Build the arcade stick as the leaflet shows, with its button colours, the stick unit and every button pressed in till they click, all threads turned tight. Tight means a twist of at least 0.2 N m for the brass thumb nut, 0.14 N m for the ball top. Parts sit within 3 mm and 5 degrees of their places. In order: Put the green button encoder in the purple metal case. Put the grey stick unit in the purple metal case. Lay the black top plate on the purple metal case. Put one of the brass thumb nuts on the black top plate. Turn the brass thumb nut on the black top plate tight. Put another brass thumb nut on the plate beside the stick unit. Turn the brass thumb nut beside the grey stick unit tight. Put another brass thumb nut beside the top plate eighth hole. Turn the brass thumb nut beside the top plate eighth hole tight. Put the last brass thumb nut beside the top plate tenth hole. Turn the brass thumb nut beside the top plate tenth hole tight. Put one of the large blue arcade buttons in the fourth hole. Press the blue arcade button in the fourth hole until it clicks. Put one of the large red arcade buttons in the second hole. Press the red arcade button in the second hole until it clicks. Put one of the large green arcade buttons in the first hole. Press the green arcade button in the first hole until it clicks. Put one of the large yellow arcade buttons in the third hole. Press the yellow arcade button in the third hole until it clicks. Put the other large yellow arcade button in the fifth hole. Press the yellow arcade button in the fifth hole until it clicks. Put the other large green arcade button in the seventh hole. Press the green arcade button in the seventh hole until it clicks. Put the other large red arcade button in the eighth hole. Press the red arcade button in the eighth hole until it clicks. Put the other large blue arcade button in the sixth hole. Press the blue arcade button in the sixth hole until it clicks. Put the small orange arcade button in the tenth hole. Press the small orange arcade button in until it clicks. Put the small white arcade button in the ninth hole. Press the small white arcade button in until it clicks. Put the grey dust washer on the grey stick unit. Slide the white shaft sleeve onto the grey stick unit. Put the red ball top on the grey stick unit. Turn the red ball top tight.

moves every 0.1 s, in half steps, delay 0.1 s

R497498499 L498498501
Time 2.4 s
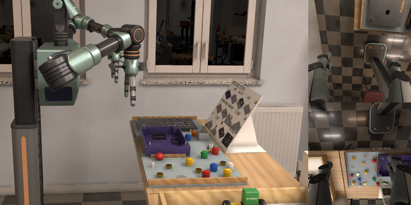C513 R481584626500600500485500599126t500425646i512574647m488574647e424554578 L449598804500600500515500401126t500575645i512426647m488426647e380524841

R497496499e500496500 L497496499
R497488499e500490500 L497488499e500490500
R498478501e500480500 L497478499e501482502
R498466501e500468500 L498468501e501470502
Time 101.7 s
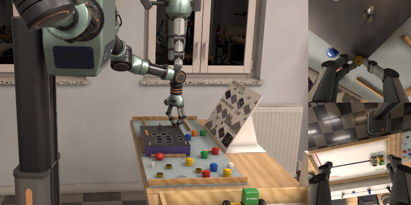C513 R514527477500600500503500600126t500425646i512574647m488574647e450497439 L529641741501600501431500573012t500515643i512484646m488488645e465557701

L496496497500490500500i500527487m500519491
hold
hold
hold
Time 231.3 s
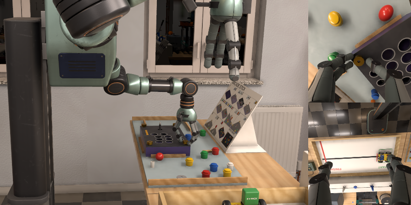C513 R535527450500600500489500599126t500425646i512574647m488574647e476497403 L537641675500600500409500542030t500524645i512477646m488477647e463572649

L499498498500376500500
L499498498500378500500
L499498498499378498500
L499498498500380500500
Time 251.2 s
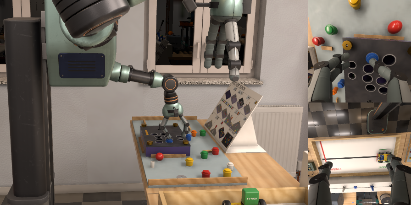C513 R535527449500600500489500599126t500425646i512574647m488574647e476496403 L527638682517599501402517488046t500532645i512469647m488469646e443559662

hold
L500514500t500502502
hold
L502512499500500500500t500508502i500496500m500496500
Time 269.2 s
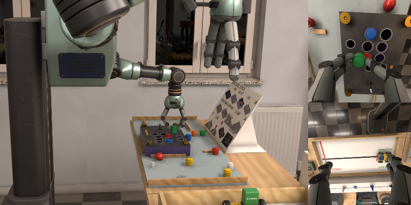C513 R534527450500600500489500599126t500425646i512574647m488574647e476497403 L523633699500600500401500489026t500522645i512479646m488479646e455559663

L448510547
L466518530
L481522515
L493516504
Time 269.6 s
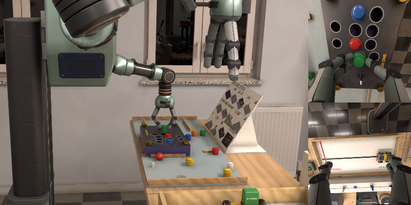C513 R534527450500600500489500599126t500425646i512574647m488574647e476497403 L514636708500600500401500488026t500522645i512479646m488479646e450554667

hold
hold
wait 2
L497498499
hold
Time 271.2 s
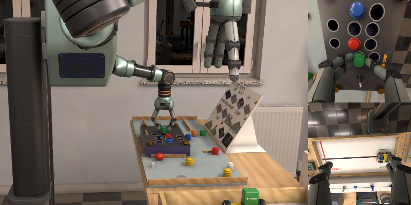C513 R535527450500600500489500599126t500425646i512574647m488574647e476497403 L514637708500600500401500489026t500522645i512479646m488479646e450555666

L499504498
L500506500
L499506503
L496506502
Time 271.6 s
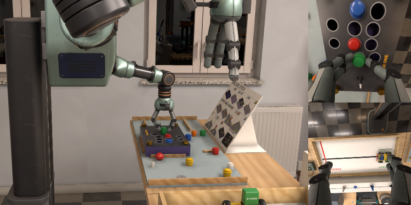C513 R534527450500600500489500599126t500425646i512574647m488574647e476497403 L514638708500600500401500488026t500522645i512479646m488479646e451556666

hold
L497508499
L498514496
L498512496
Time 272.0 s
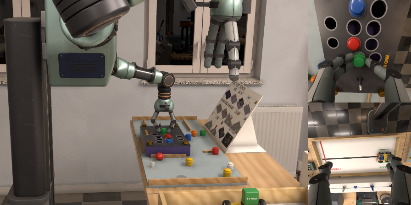C513 R534527450500600500489500599126t500425646i512574647m488574647e476497403 L514640709500600500401500488026t500522645i512479646m488479646e452556665

L499504498
Lt500494498i500506498m500505498
hold
Lt500495499i500504499m500504499
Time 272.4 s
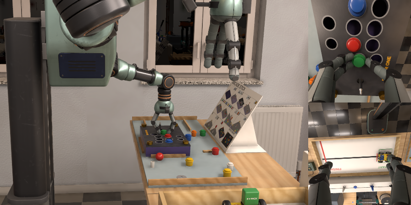C513 R535527450500600500489500599126t500425646i512574647m488574647e476497403 L514641708500600500401500488026t500522645i512479646m488479646e453558664

L497496499t500498500i500501500m500501500
Lt500501500i500499500m500499500
L497492499t500502500i500498500m500498500
L499488498t500503500i500497500m500497500
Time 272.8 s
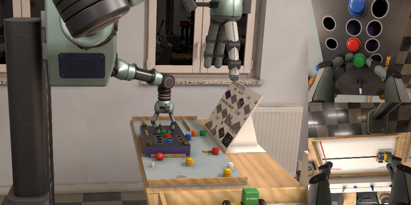C513 R535527450500600500489500599126t500425646i512574647m488574647e476497403 L514641708500600500401500488029t500524646i512478647m488478646e453557664

L501474502502498492500t500504500i500496500m500496500
L508466502503498485500t500507500i500493500m500493500
L527468503503500476500
L545482503502500474500i500495500m500495500
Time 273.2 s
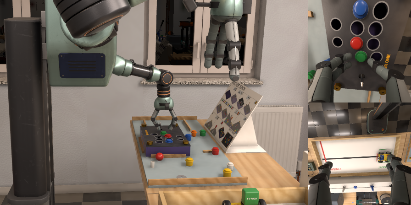C513 R535527450500600500489500599126t500425646i512574647m488574647e476497403 L516636709507600501401507488039t500529646i512473647m488473646e448554667

L535502501502500483500t500502500
L516516500501500493500
L500524500
L497520499
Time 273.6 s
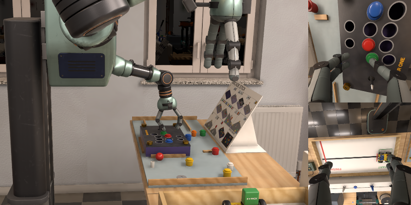C513 R535527450500600500489500599126t500425646i512574647m488574647e476496403 L522637709517599502402517488046t500532645i512469647m488469646e449554667

hold
L497514499
L500514500t500502501
Lt500503501
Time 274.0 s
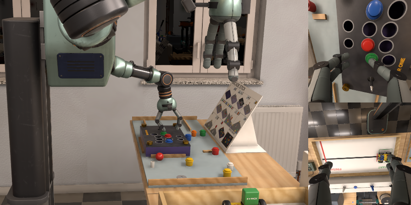C513 R534527449500600500489500599126t500425646i512574647m488574647e476497403 L522638709516599502402517488044t500530645i512469647m488469646e450555666

L502510499498500501500t500508501i500496500m500496500
L507498492498500513500t500514501i500491500m500491500
L515482478497502527500t500515501i500492500
L530476451497502524500t500512501
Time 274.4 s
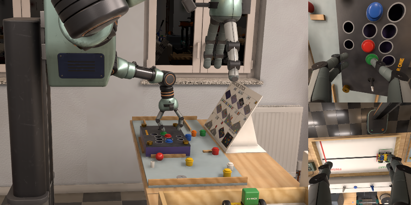C513 R534527450500600500489500599126t500425646i512574647m488574647e476497403 L523638708510599501401510488057t500538645i512464647m488464646e452556665

L543480424499504514500t500501500
L551490401499506507500t500497500
L556494394501506502500
L559496392500506500500t500497500
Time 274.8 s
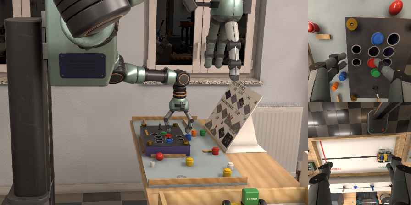C513 R535527450500600500489500599126t500425646i512574647m488574647e476496403 L532635692500600500400500492065t500543646i512461647m488461646e460562660

L561500391500508500500
L564500389500508500500
L561502391500506500500
L562504388500506500500
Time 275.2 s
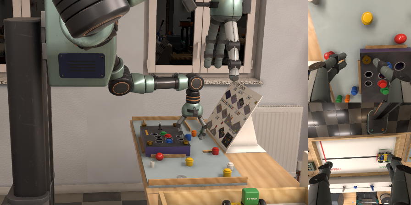C513 R535527450500600500489500599126t500425646i512574647m488574647e476496403 L545635670500600500400500496063t500541646i512461647m488461646e467572648

L561506391500506500500
L561510391499506498500
L561512391497508499500
L558512395500508500500
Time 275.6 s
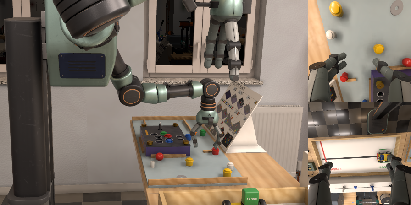C513 R535527449500600500489500599126t500425646i512574647m488574647e476497403 L558637648500600500400500501063t500541646i512461647m488461646e478578632

L559512396500506500500
L552510407500506500500
L544508419
L531506440500504500500
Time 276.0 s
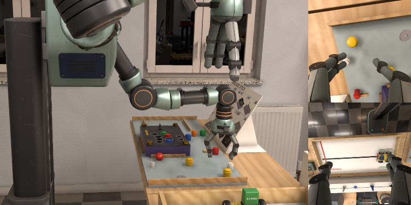C513 R535527449500600500489500599126t500425646i512574647m488574647e476497403 L569639627500600500400500506063t500541646i512461647m488461646e490578615

L522504458
L511502478499502498500
L503500494
hold
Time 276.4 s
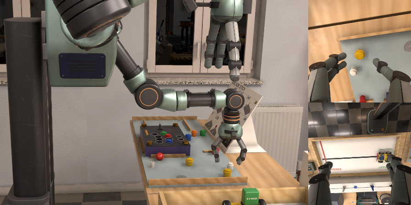C513 R535527449500600500489500599126t500425646i512574647m488574647e476497403 L574640619500600500400500507063t500541646i512461647m488461646e495576608

hold
hold
hold
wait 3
L496498505
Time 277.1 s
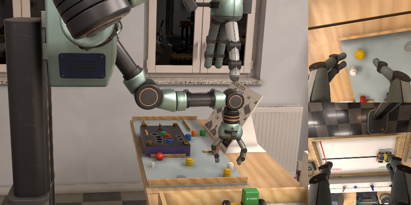C513 R535527449500600500489500599126t500425646i512574647m488574647e476497403 L574640619500600500400500507063t500541646i512461647m488461646e495576608

hold
hold
hold
L496518505t500492500i500508500m500508500
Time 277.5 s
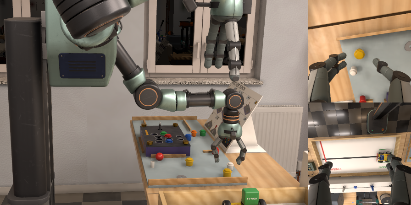C513 R535527449500600500489500599126t500425646i512574647m488574647e476497403 L574640620500600500400500507063t500541646i512461647m488461646e495576609

L494538506t500488500i500512500m500512500
L493548504t500488500i500512500m500512500
L496544502t500487500i500512500m500512500
L498530501t500487500i500512500m500512500
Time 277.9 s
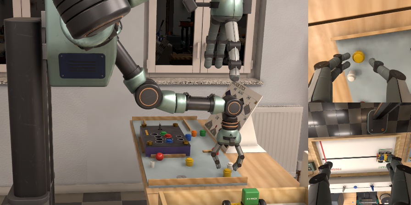C513 R535527449500600500489500599126t500425646i512574647m488574647e476497403 L573648620500600500400500507041t500530646i512472647m488471646e495576609

L498516501t500498499i500501500m500501500
Lt500495498i500504499m500503499
L496502500t500492497i500506498m500504499
Lt500489497i500509498m500508498
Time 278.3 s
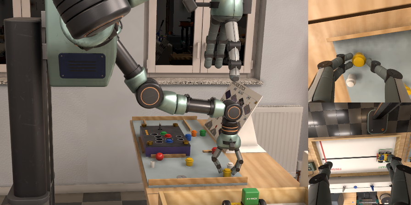C513 R535527449500600500489500599126t500425646i512574647m488574647e476497403 L573651620500600500400500507029t500523645i512477647m488477646e496575609

hold
Lt500490497i500509498m500508498
Lt500494498i500506498m500505499
hold
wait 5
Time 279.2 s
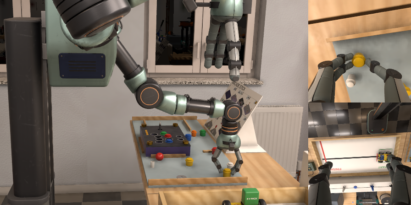C513 R535527449500600500489500599126t500425646i512574647m488574647e476497403 L573651620500600500400500507026t500521645i512478646m488478646e496575609

L491480509
L483460523502498499500
L464454550502496499500
L444460572500494500500
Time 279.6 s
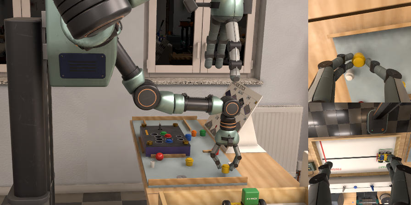C513 R535527449500600500489500599126t500425646i512574647m488574647e476497403 L571646623501600501400501506026t500521645i512478646m488478646e494577610

L428464592498492501500t500492497i500507498m500507498
L423466600498492501500t500491497i500508498
L419466606500492500500t500490497m500508498
L419464606500492500500
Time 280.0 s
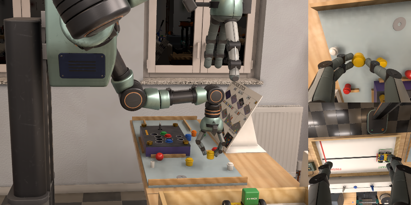C513 R535527450500600500489500599126t500425646i512574647m488574647e476497403 L557639641500600500400500501026t500521645i512478646m488478646e481581623

L422466603500492500500
L419468602500492500500
L417478603498492501500t500494499i500506499m500505499
L418486607498492501500t500493498
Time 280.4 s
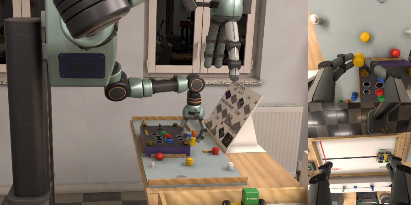C513 R535527450500600500489500599126t500425646i512574647m488574647e476497403 L541633662501600501400501495026t500521645i512478646m488478646e465576643

L424494602500492500500t500494498
L428500592500492500500t500493498
L436506579500494500500
L449510565500494500500
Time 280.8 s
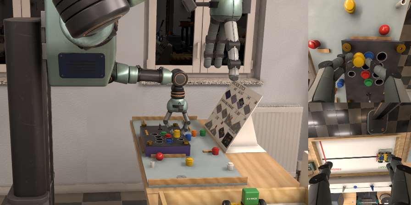C513 R534527450500600500489500599126t500425646i512574647m488574647e476497403 L526632682500600500401500490026t500522645i512478647m488478646e451563660

L468518541
L480526522
L490518508
L496506502
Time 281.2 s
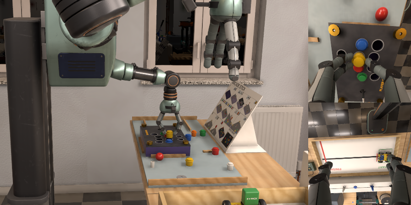C513 R534527450500600500489500599126t500425646i512574647m488574647e476497403 L520637690500600500401500488026t500522645i512478647m488478646e447558664

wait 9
L499498498
hold
hold
hold
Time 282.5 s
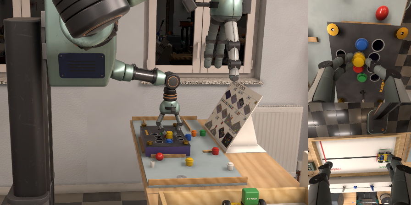C513 R535527450500600500489500599126t500425646i512574647m488574647e476497403 L520637690500600500401500488027t500522645i512478647m488478646e447559663

L499500498
L497502499
L496506502
L497508504
hold
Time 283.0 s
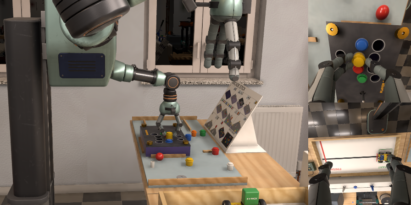C513 R535527450500600500489500599126t500425646i512574647m488574647e476497403 L520638690500600500401500488027t500522645i512478647m488478646e447559663

L498502501
L497508499
L496516497
L498512496
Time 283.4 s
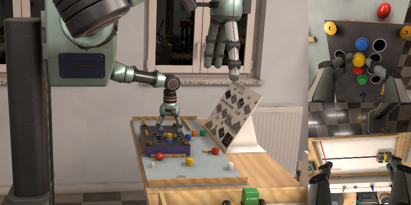C513 R535527450500600500489500599126t500425646i512574647m488574647e476497403 L520640690500600500401500488026t500522645i512478647m488478646e448560662

L499504498
Lm500506498
hold
Lt500495499i500504499m500504499
